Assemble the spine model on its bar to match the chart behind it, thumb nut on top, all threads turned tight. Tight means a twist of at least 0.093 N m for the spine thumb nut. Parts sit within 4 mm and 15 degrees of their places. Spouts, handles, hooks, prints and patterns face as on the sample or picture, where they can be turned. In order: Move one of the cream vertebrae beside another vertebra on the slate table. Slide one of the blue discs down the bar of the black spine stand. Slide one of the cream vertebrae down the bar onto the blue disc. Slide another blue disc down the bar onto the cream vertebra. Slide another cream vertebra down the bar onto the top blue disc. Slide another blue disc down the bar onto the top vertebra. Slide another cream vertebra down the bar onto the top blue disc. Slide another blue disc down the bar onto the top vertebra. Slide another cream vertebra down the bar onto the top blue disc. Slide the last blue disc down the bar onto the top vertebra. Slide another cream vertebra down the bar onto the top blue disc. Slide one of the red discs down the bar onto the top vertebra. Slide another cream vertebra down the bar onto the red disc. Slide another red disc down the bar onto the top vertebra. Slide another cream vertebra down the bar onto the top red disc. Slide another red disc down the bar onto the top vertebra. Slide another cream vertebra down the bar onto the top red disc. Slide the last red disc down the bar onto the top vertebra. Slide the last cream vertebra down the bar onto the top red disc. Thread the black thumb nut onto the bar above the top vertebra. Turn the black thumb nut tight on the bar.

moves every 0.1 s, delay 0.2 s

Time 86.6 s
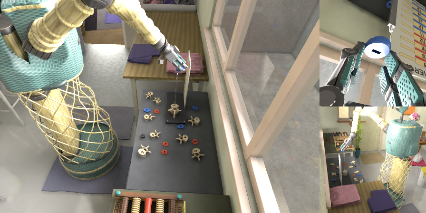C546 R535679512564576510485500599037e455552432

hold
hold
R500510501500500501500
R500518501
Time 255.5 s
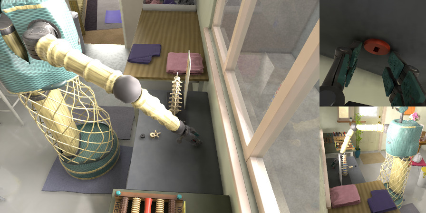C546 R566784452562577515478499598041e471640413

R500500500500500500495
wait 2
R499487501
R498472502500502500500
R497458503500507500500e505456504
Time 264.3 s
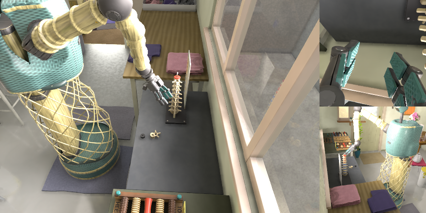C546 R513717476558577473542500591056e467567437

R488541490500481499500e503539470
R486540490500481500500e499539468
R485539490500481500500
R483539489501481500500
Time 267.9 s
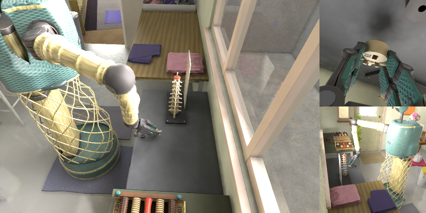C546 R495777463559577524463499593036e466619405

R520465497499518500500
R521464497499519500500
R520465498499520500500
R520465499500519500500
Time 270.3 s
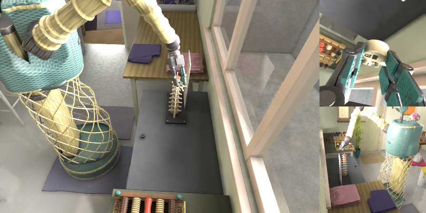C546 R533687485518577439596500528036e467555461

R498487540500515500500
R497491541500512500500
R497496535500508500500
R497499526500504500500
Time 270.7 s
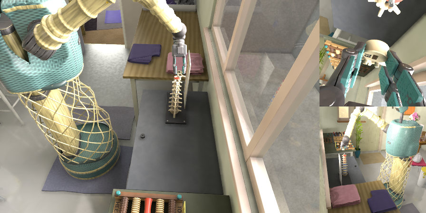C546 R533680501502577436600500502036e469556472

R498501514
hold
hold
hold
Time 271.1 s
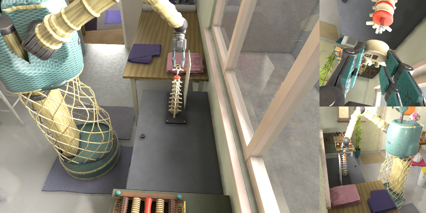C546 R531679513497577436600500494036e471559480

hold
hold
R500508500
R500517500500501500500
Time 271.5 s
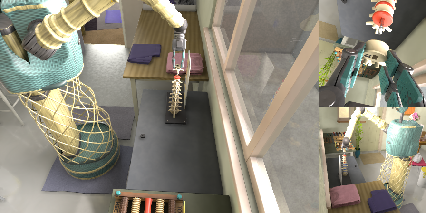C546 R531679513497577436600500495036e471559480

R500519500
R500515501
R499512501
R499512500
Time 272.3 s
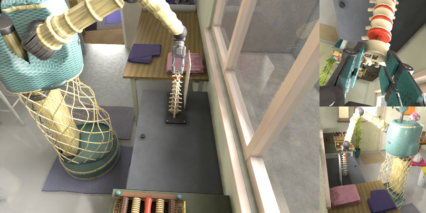C546 R531691513496577436600500494036e475566482

hold
R499501500
hold
hold
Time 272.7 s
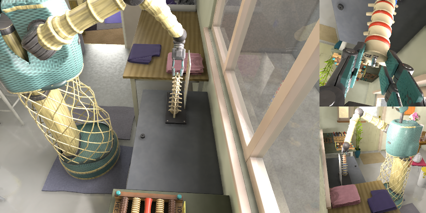C546 R532695513496577436600500494036e477568483

R500501500499500500515
hold
hold
hold
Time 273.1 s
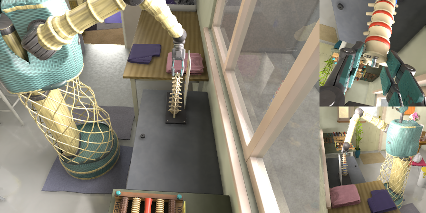C546 R531695513496577436600500494050e477568483

R499498502
R500488510e496493507
R501478519e494489511
R501472524e493488511
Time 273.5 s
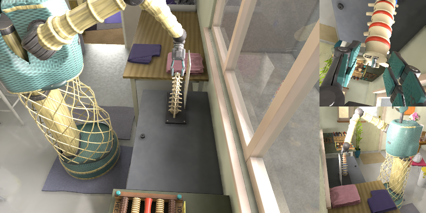C546 R531694513496577436600500494051e477568484

R499473522e493488510
R493478517
R483485511501499500500
R469492504502497500500
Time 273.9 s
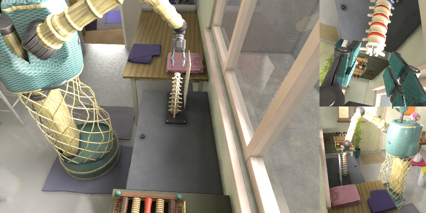C546 R531683523496577436600499494051e474564488

R457498499504494500500
R451508493506489501500
R452518488508486501500
R458528483509484502500
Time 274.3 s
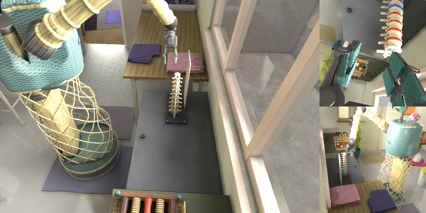C546 R517681524501579439600499501051e469556485

R464534480509484502500
R471540477509484503500
R478543475509484503500
R484545473509484504500
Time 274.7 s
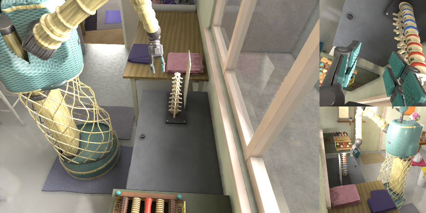C546 R500694516513586451597499525051e466552473

R488545471509484504500
R491545470508484504500
R493544469508484505500
R494544468508484506500
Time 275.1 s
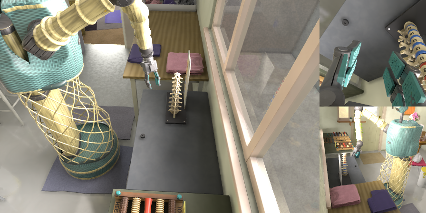C546 R493713504518593467588500548051e470560458

R495543467507484505500
R494543467507483506500
R493542467507483506500
R491541467506484506500
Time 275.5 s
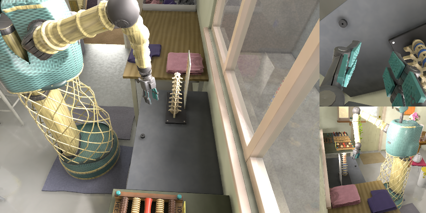C546 R491732490517597482574500568051e472572441

R488541467505484507500
R486541468505483508500
R483541470505484508500e504524491
R481540472504486507500e505526492
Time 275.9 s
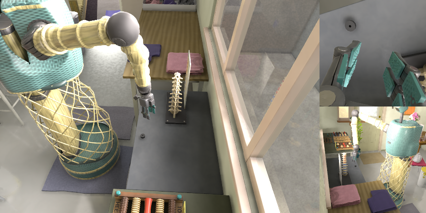C546 R486751476509599494554500584051e472584429

R479537475502489505500
R481529481501493503500
R485520487
R492510494
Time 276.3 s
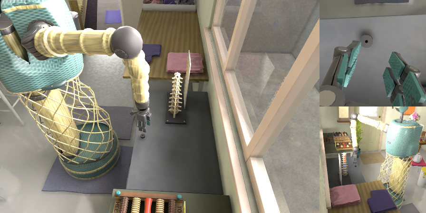C546 R479766466501600500538499592051e474595426

R497503499500500500500
hold
hold
R500509501
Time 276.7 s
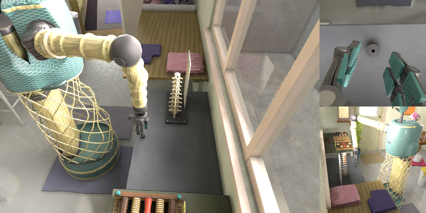C546 R475772462500600501536499593051e474601422

R500520501
R500525500
R500524500e502525496
R499519501e501521496
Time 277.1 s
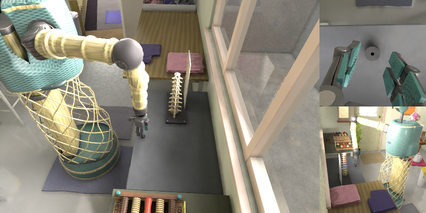C546 R475777462500600501536499593051e475605422

R499514500500500500474e500516496
R500507501e500509498
R500503500e499504497
Re499501498
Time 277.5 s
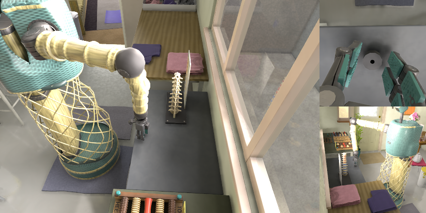C546 R475785462499600501536500593039e476614422

hold
hold
hold
R501487502
R503473503
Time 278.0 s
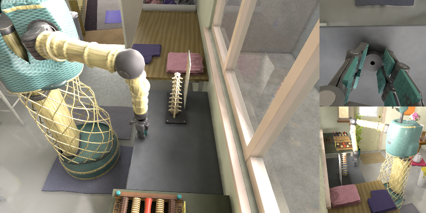C546 R475785462500600501536500593028e476615421

R506459506
R509452509
R512448512e500443532
R514448513
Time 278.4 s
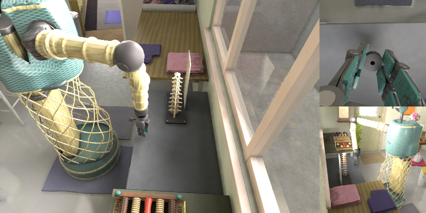C546 R477775463500600501536499593028e475604423

R515448513
R515448514e492443545
R516448515e481454509
R514450515e474465482
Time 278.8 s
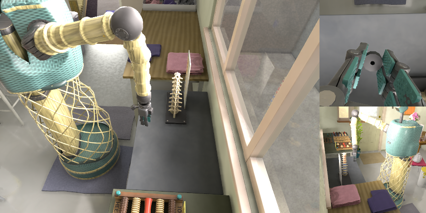C546 R482753468500600501536499593028e474579440

R515450515e472472471
R517451517e473477472
R519451520e476480477
R519452521e479482482
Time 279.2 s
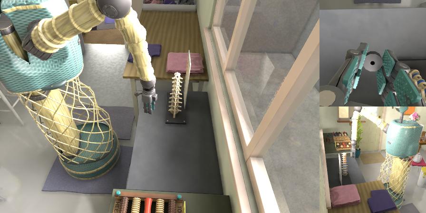C546 R489731474500600501536499593028e464562438

R520453522
R521455523
R523457525e490488499
R525459527e494489505
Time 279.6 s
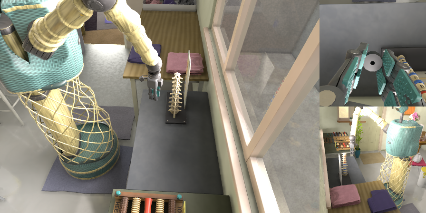C546 R496713482500600500536500593028e455553430

R526461530e498492509
R528464531e501495512
R531467531e505497516
R533470531
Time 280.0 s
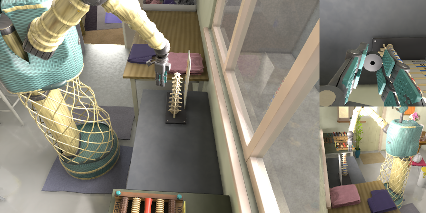C546 R506694493500600500536500593028e452549431

R534475531
R534479529
R529485522e512505519
R522490515
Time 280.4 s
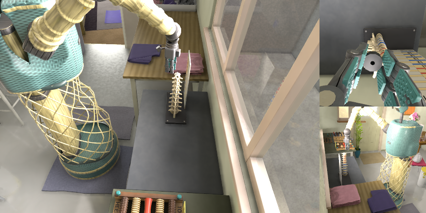C546 R520680506500600500536500593028e456549439

R512496507
hold
hold
hold
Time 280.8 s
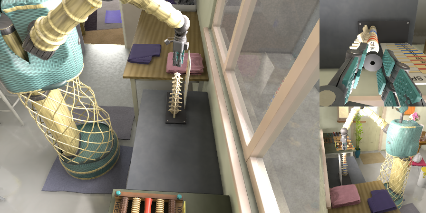C546 R531675515499600500536500593028e460551445

R499509501
R499518501
R500523501
R500521500e508507506
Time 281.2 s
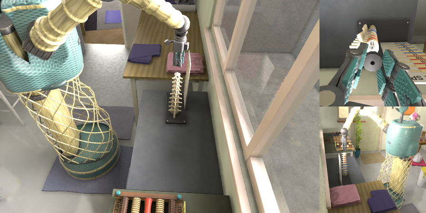C546 R531676515500600501536500593028e460551445

R499516500500501500500
R499510501
R499508501
R500507500
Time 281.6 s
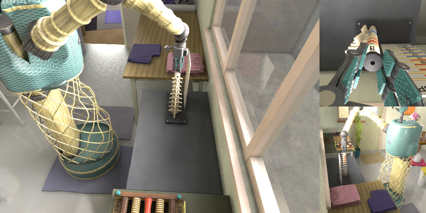C546 R531685515500600500536500593028e463555447

R500507499
R500508500
hold
hold
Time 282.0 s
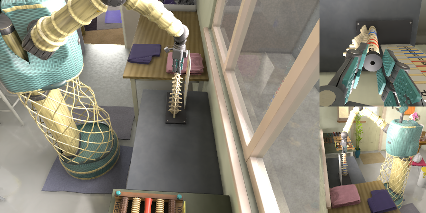C546 R531687515500600501536500593028e464556447

R500499499
R500489499
R500479500e491490497
R499475501e490488498
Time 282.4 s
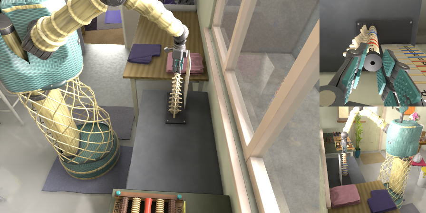C546 R531687515500600500537500593028e464556447

R499476501e492490497
R500479501
R500488500
hold
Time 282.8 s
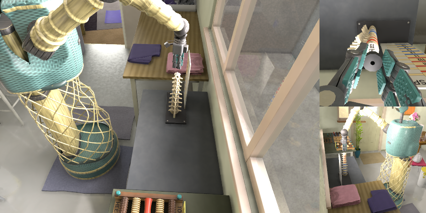C546 R531679515500600501536500593028e461552446

hold
hold
R500509501
R500518501
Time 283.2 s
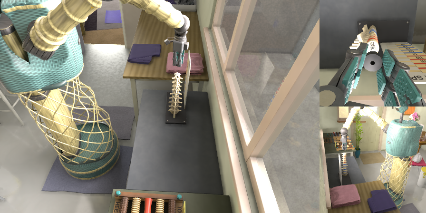C546 R531674514500600501536500593028e459551445

R500523500
R501522500e508509504
R500516500e506506504
R499511501e503504503
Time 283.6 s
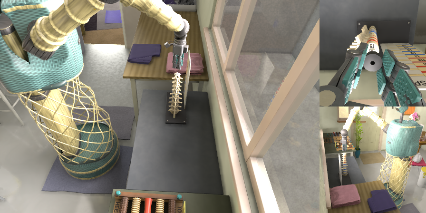C546 R531681515500600500536500593028e462554446

R499508501e502503502
R499507500e502503501
R500506500e502502501
R500508500501500500500e503503501
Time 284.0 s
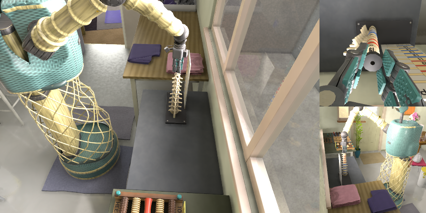C546 R531686515500600500536500593028e464556447

Re503503501
hold
hold
hold
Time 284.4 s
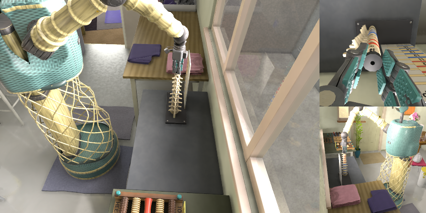C546 R531688514500600501537499593028e465557448

R500500502500509500500
R500500502500520500500
R500500502500534500500e496488519
R500500502500545500500
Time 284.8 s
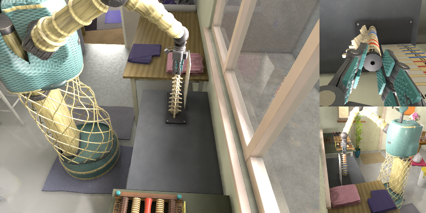C546 R531689514500600501541499591028e465556448

R500500502500550500500e495482531
R500500502500551500500
R500500502500551500500e494484536
R500500502500551501500
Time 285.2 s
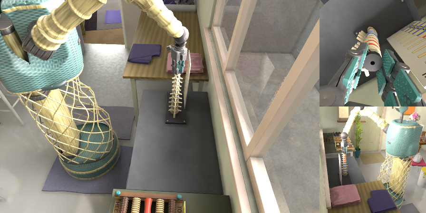C546 R531689514500600501586500551028e463550458

R500500502500551501500e494488537
R500500501499550500500
R500500501499551501500e494491538
R501500501500551501500e496495526
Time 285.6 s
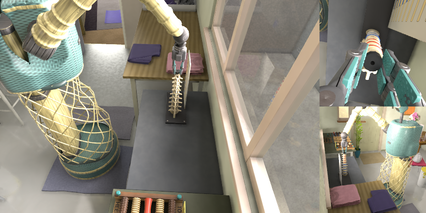C546 R532689514500600502599500487028e460544473

R500500501500551500500e498498512
R500500501500550501500e500500502
R500500501500550501500e501501499
R500500501500551500500e501501499
